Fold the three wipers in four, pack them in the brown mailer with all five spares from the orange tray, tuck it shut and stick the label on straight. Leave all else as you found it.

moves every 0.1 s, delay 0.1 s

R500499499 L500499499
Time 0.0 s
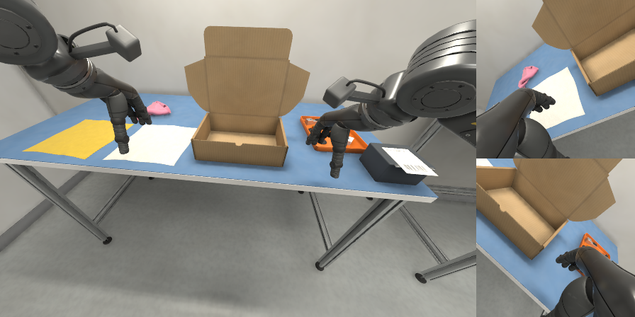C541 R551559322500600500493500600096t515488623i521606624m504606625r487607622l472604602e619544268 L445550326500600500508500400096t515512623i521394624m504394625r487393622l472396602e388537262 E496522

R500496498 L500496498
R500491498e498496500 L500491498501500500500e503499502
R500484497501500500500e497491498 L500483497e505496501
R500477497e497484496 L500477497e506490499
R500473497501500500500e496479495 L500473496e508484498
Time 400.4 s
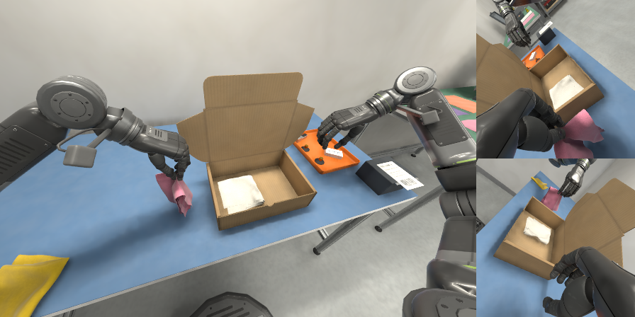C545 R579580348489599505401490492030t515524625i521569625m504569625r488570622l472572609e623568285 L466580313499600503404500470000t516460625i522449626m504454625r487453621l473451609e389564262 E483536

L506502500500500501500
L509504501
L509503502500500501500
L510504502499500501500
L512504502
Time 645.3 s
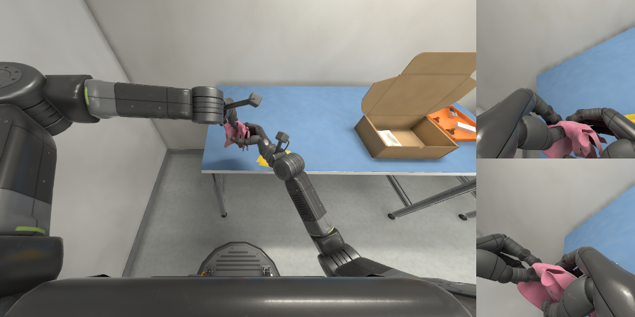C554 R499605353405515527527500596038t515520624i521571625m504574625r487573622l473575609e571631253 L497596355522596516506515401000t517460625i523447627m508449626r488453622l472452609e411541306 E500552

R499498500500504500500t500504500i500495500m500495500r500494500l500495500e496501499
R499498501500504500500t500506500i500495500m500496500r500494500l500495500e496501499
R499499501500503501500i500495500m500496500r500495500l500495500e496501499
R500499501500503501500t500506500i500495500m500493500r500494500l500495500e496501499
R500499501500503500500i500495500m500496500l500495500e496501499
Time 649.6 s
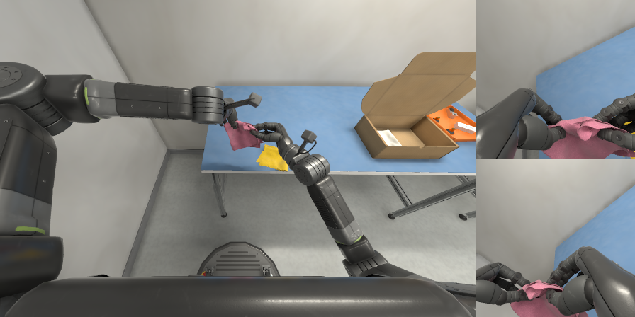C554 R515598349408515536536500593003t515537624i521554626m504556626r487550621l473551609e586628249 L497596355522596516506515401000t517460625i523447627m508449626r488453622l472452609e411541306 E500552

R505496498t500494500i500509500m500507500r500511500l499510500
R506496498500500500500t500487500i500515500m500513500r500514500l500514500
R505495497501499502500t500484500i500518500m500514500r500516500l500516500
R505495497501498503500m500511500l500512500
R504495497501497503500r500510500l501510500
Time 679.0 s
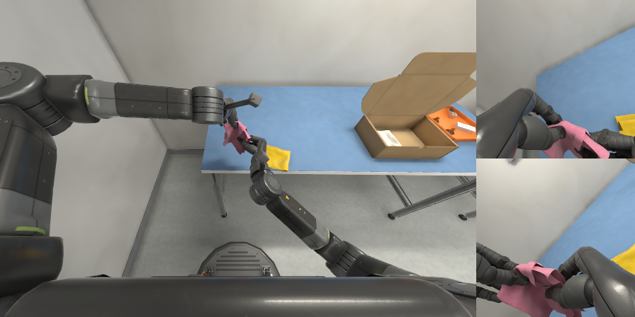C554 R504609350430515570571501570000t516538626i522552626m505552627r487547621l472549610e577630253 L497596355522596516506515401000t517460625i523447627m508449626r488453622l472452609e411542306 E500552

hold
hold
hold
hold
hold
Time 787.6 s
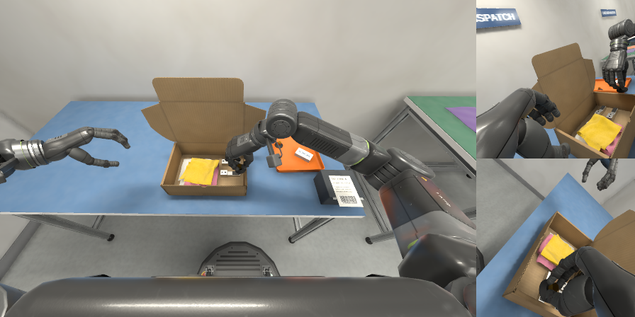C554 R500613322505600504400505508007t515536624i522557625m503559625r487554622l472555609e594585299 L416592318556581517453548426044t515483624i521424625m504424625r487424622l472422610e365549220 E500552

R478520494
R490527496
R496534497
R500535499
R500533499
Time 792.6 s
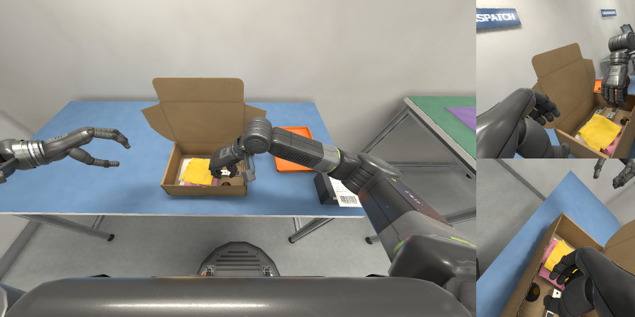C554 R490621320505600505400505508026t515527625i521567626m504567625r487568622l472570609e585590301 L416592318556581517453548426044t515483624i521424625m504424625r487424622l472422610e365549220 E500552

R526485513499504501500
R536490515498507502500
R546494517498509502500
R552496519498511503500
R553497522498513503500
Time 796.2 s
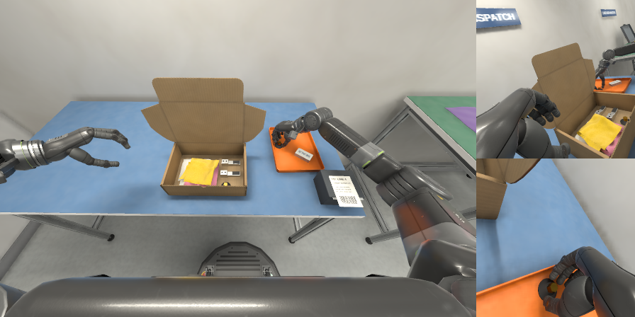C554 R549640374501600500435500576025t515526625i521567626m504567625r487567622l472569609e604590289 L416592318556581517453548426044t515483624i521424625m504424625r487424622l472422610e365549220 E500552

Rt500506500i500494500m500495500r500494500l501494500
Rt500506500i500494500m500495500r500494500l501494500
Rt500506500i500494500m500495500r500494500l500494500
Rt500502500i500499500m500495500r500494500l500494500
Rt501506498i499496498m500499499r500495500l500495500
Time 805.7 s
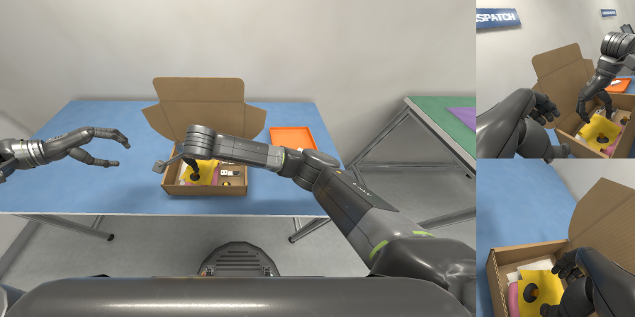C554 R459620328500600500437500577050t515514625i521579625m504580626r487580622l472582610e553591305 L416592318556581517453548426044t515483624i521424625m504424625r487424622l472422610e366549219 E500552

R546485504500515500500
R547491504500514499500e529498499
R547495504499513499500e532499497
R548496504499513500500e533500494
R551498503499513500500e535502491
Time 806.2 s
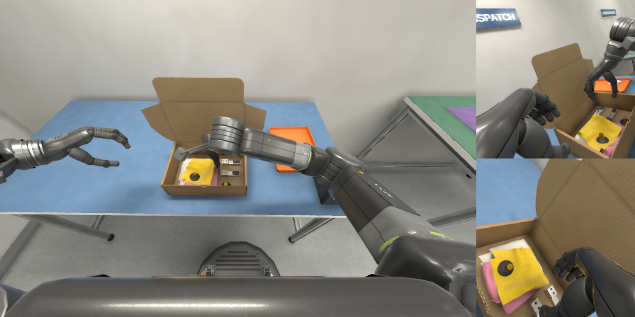C554 R482612331500600501457499590054t515512625i521581625m504582626r487582622l472583610e568591305 L416592318556581517453548426044t515483624i521424625m504424625r487424622l472422610e365549219 E500552

R553498503500513499500
R554498503500513499500
R553499503500513500500
R554499504500513500500
R554499505500514500500
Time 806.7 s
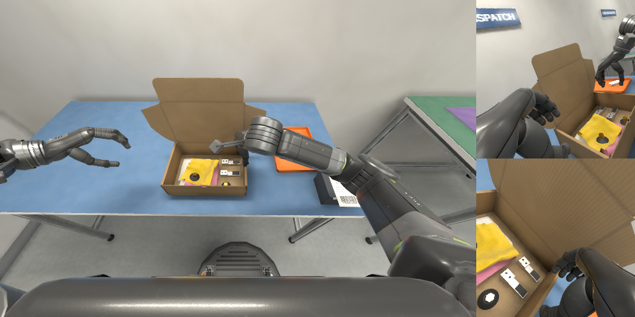C554 R507611333500600500479499598054t515512625i521581625m504582626r487582622l472583610e586592299 L416592318556581517453548426044t515483624i521424625m504424625r487424622l472422610e365549220 E500552

R554500506500514499500e537494482
R555501508499515499500e535492481
R556502510499515500500e535492478
R555504511500516500500e532493476
R553506512500516500500
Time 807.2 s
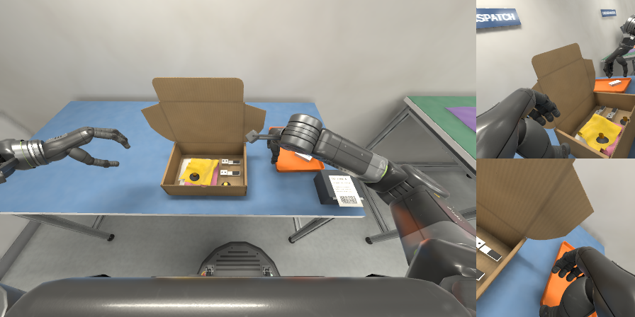C554 R533612336500600500503500600054t515512625i521581625m504582626r487582622l472583610e605590289 L416592318556581517453548426044t515483624i521424625m504424625r487424622l472422610e365549220 E500552

R550506514500516500500
R544508515500515500500
R540509516500515499500
R534511517500515499500
R529512518500514500500
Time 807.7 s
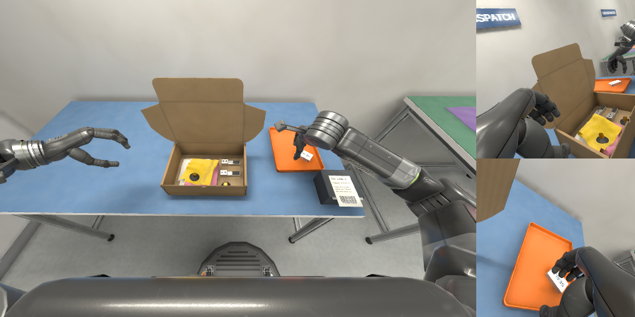C554 R557616343500600500529500596054t515512625i521581625m504582626r487582622l472583610e615587280 L415592318556581517453548426044t515483624i521424625m504424625r487424622l472422610e365549220 E500552

R524516520500514500500
R521520521500513500500
R517524522501512499500
R515524521501511499500
R512523520500510500500e490506507
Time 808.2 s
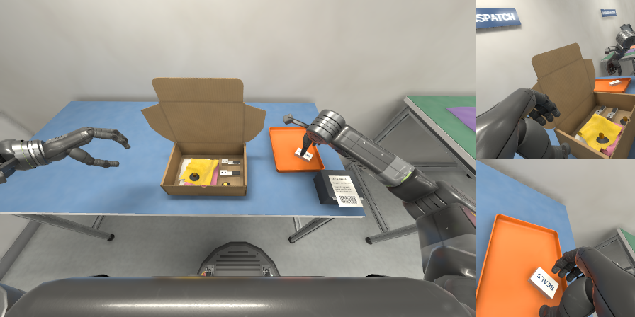C554 R568624353500600500551500586054t515512625i521581625m504582626r487582622l472583610e614590279 L415592318556581517453548426044t515483624i521424625m504424625r487424622l472422610e365549220 E500552

R510520518500509500500e491504507
R506512512501506500500
hold
hold
hold
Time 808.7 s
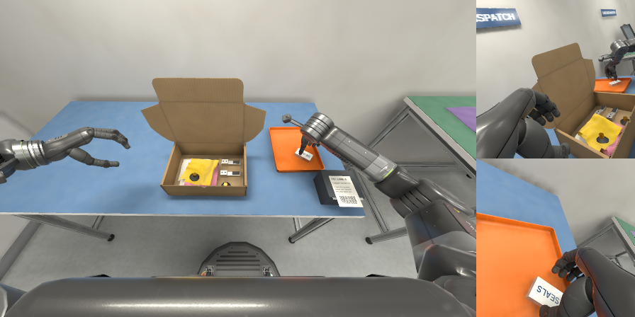C554 R572632360500600500561500579054t515512625i521581625m504582626r487582622l472583610e610592282 L415592318556581517453548426044t515483624i521424625m504424625r487424622l472422610e365549219 E500552

R501503499
R502508499
R502512499
R502513499
R501515499
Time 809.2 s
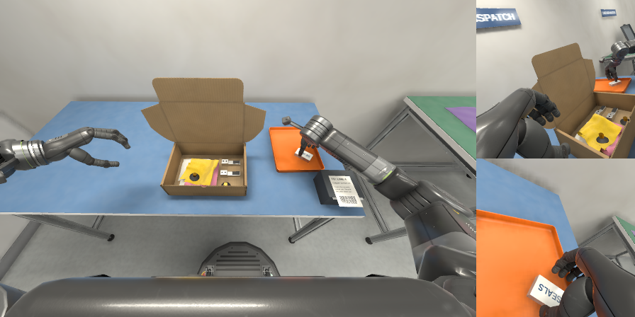C554 R572635360500600500561500579054t515512625i521581625m504582626r487582622l472583610e610593281 L415592318556581517453548426044t515483624i521424625m504424625r487424622l472422610e365549220 E500552

R501515499
R500513500
R501510500
R501506500
hold
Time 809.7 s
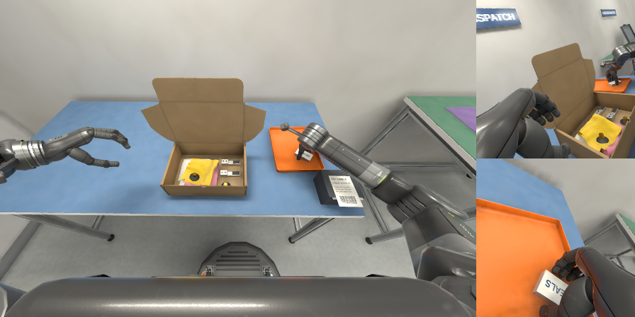C554 R572642360500600500561500579054t515512625i521581625m504582626r487582622l472583610e610595280 L416592318556581517453548426044t515483624i521424625m504424625r487424622l472422610e365549220 E500552

hold
hold
Rt500505500i500495500m500495500r500495500l500497500
hold
Rt500505500i500495500m500495500r500495500l500497500
Rt500504500i500495500m500495500r500494500l500497500
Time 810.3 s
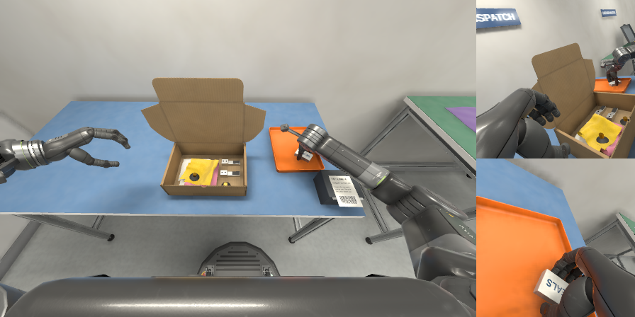C554 R572642360500600500561500579046t515516625i521576625m504577626r487578622l472580610e610596279 L415592318556581517453548426044t515483624i521424625m504424625r487424622l472422610e365549220 E500552

Rt500504500i500495500m500495500r500494500l500497500
Rt500504500i500495500m500495500r500494500l500497500
Rt500504500i500495500m500495500r500494500l500497500
Rt500500499i500501500m500494500r500494499l500497500
Rt500505499i500499499m500499499r500498499l500493500
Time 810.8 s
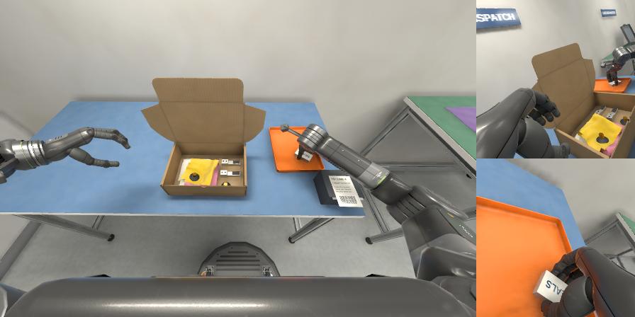C554 R573642360500600500561500579037t515519625i521571626m504571626r487570622l472576610e610596279 L415592318556581517453548426044t515483624i521424625m504424625r487424622l472422610e365549220 E500552

Rt500511498i500496499r501499499l500492500
Rt500517497i499493499m500499499
Rt500515497m500497499
hold
Rt499512498m500496499
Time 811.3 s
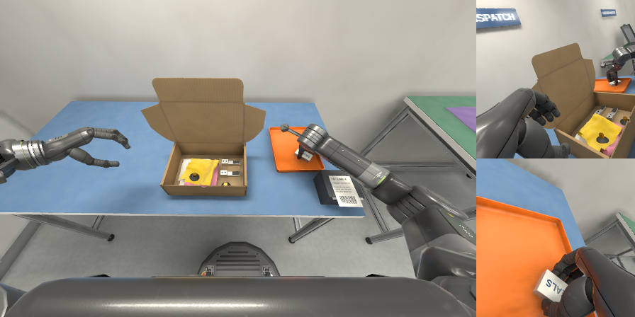C554 R573642360500600500561500579035t516521624i521571625m504571625r488570622l472568610e610596279 L415592318556581517453548426044t515483624i521424625m504424625r487424622l472422610e365549220 E500552

Ri500492498
hold
hold
R500490500
R500480500
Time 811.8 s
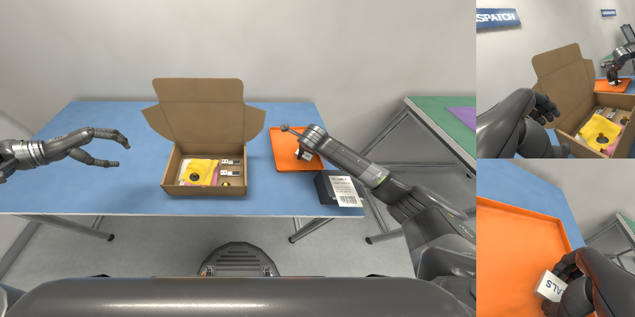C554 R573642360500600500561500579035t515520624i521571625m504571625r488570622l472567610e610596279 L415592318556581517453548426044t515483624i521424625m504424625r487424622l472422610e365549220 E500552

R500473500499500501500
R499474498
R495474495499498500500
R490475491500495500500
R483476484500491500500e507491500
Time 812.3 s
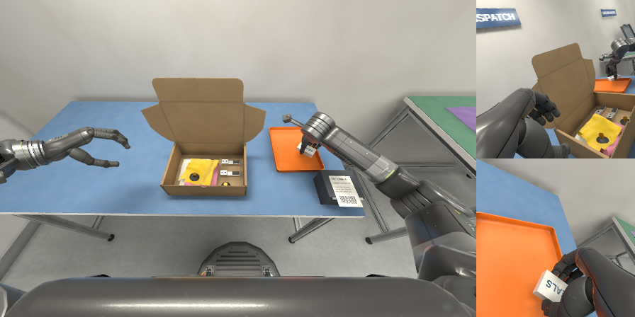C554 R571630358500600499560501580035t515520624i521571625m504571625r488570622l472567610e610592281 L415592318556581517453548426044t515483624i521424625m504424625r487424622l472422610e365549220 E500552

R477477479500487500500
R471479475500484500500
R467481475500482500500
R465484479500483500500
R463487482499484500500
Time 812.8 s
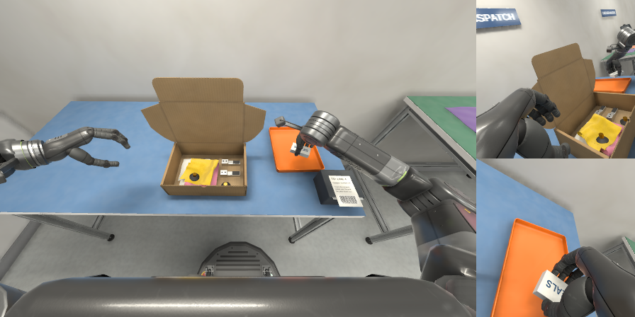C554 R558619348500600500538500592035t515520624i521571625m504571625r488570622l472567610e613589281 L416592318556581517453548426044t515483624i521424625m504424625r487424622l472422610e365549220 E500552

R461489485499486501500
R458489486499486501500
R455489488500486500500e478501520
R453490489500486500500e474500522
R451493491500488500500e469502523
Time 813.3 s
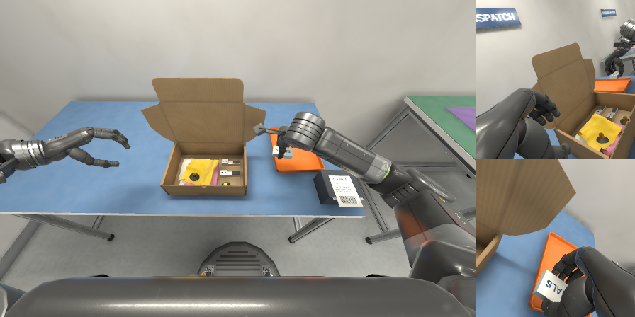C554 R537614340500600500515500599035t515520624i521571625m504571625r488570622l472567610e605591288 L416592318556581517453548426044t515483624i521424625m504424625r487424622l472422610e365549220 E500552

R451495493499489501500e465503522
R451496496500491501500
R453498499500493501500
R452500500500495500500
R452501501500495500500
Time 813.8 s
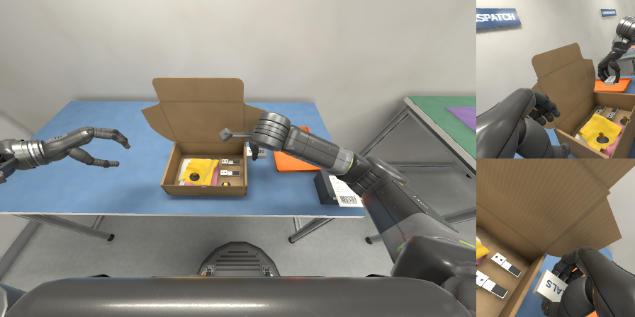C554 R512612338500600499499501600035t515520624i521571625m504571625r488570622l472567610e588592298 L416592318556581517453548426044t515483624i521424625m504424625r487424622l472422610e365549220 E500552

R451502501500495500500
R453503502500496501500e462491514
R455504502500497501500t500513498m500497499r499499500e465484515
R457504502e464486512
R458505501501498501500
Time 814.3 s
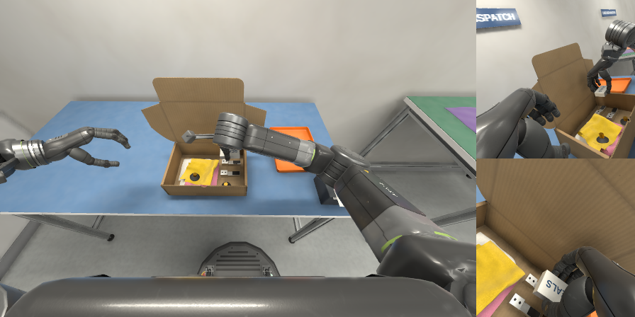C554 R489614338500600499492501600035t515520624i521571625m504571625r487570622l472567610e568589306 L416592318556581517453548426044t515483624i521424625m504424625r487424622l472422610e365549220 E500552

R460506502
R461510502
R463514503500500500500e465494501
R468518503e473486504
R476520503e480482505
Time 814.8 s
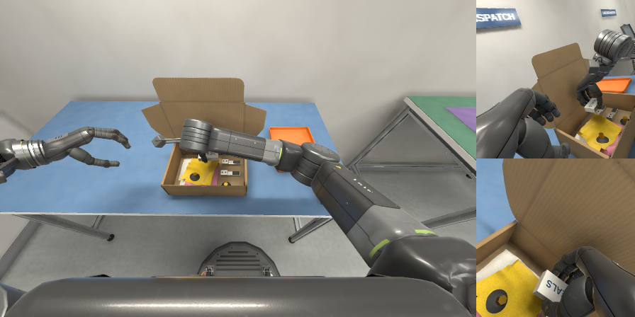C554 R469619339500600499490501600035t515520624i521571625m504571625r487570622l472567610e551588307 L416592318556581517453548426044t515483624i521424625m504424625r487424622l472422610e365549220 E500552

R485522502e488487504
R492522501e493492502
R497524501e496500499
R499522500
R500515499
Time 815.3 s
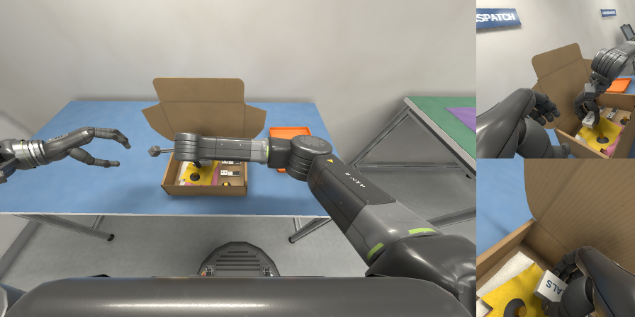C554 R462631340500600499490501600035t515520624i521571625m504571625r487570622l472567610e545582308 L416592318556581517453548426044t515483624i521424625m504424625r487424622l472422610e365549220 E500552

hold
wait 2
R501500500
R501501500
R501503500
R501504500
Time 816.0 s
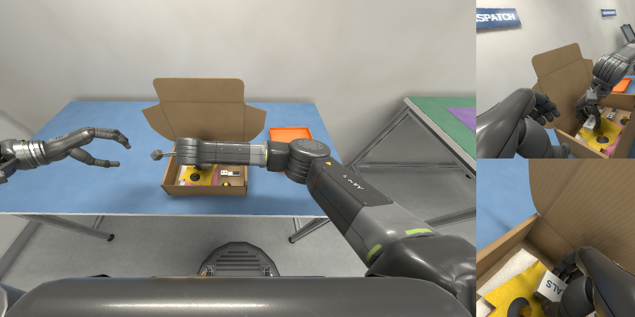C554 R462634340500600499490501600035t515520624i521571625m504571625r487570622l472567610e545584308 L416592318556581517453548426044t515483624i521424625m504424625r487424622l472422610e365549220 E500552

R501505500
R501504500
R501503499
R501503499
R501503500
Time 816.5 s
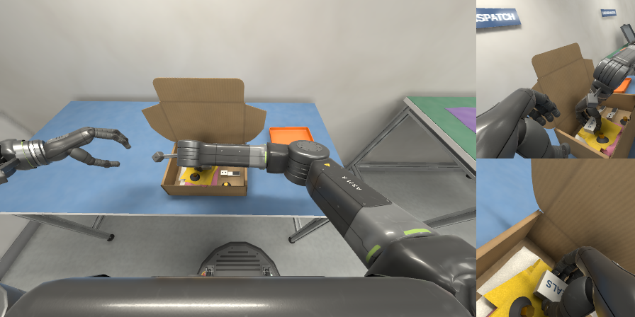C554 R462636340500600499490501600035t515520624i521571625m504571625r487570622l472567610e545586307 L416592318556581517453548426044t515483624i521424625m504424625r487424622l472422610e365549220 E500552

R501502500
hold
hold
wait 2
Rt499509498i500495499m500498499
Rt500503500i500499500m500499500r500499500
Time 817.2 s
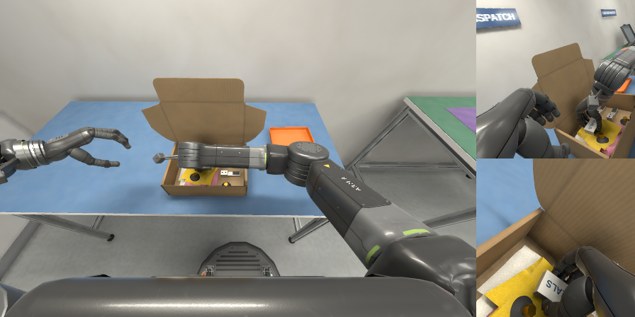C554 R462638340500600499490501600035t515520624i521571625m504571625r487570622l472567610e545586307 L416592318556581517453548426044t515483624i521424625m504424625r487424622l472422610e365549220 E500552

Rt500499500i500501500m500501500r500501500l500501500
Rt500499500i500501500r500502500l500502500
Rt500499500i500502500m500502500r500503500l500503500
Rt500498500i500503500m500503500r500503500l500503500
Rt500495500i500506500m500506500r500508500l500508500
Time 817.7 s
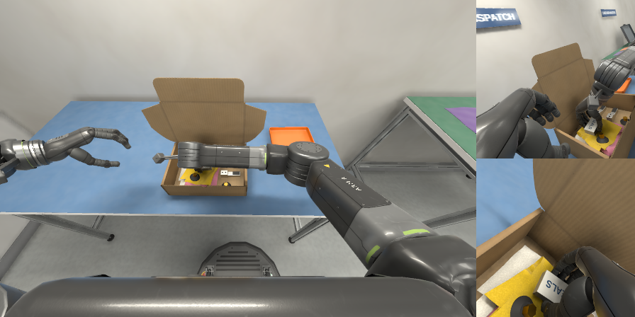C554 R462637340500600499490501600039t515518625i521572625m504572625r487572622l472569610e545586307 L416592318556581517453548426044t515483624i521424625m504424625r487424622l472422610e365549220 E500552

Rt500496500r500506500l500512500
Rt500498500r501504500
Rl501504499
Rm500501500
R501499500
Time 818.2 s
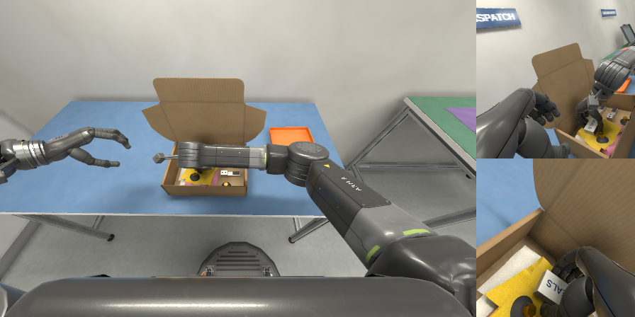C554 R462637340500600499490501600049t515514625i521578625m504578625r488579622l473581609e545586307 L416592318556581517453548426044t515483624i521424625m504424625r487424622l472422610e365549220 E500552

R501498500
R501495500
R501493500
hold
hold
hold
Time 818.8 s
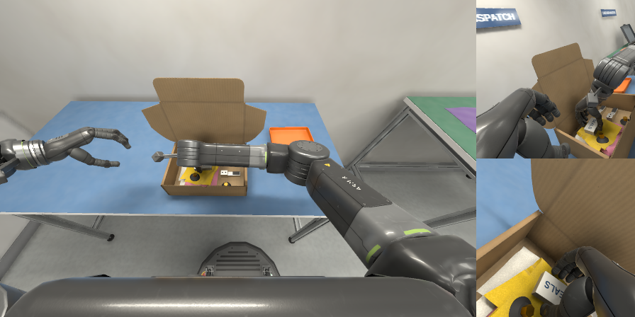C554 R462636340500600499490501600049t515514625i521578625m504579625r488579622l473581609e545585307 L416592318556581517453548426044t515483624i521424625m504424625r487424622l472422610e365549220 E500552

R501490499 Ll500499500
R501481498
R501474498
R501472498i500501500l500501500e499484507 Lt500503500i500497500m500497500r500497500l500497500
R504470498501500501500e503475510 L500499500
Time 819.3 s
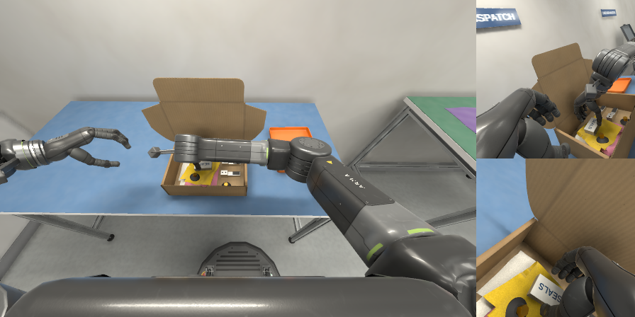C554 R462630340500600500490500600049t515514625i521578625m504579625r488579622l473581609e545583308 L416592318556581517453548426044t515483624i521424625m504424625r487424622l472421610e365549220 E500552

R508469497503500502500e509474510 L499499501499499499500r500497500
R515468495506500505500e519481508 L498499502497498497500
R521467494508500507500 L497500502496496495500
R524465495509500507500 L496499502495496495500
R524463496508500506500 L497499503495495494500
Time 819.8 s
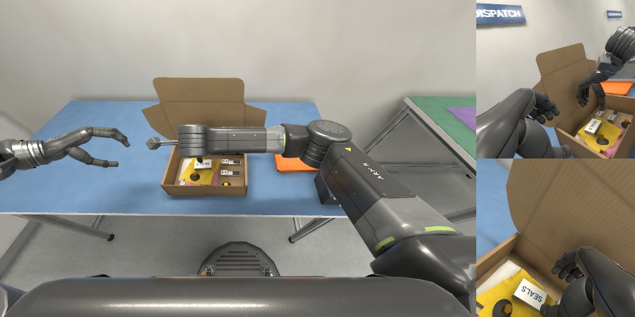C554 R468613338493599508491491599050t515514625i521579625m504579625r488579622l473582609e552574312 L415592319560579516458547422049t515485624i521421625m504421626r487420622l472418610e365549220 E500552

R521460497507500505500 L499499504495495494500
R519458498507500504500e518481503 L501500505495494493500
R518455500506501503500e514478503 L503500506494494493500
R518455500505501502500e513476503 L505500507493494493500
R517454501505501502500e511477502 L507500507492494492500
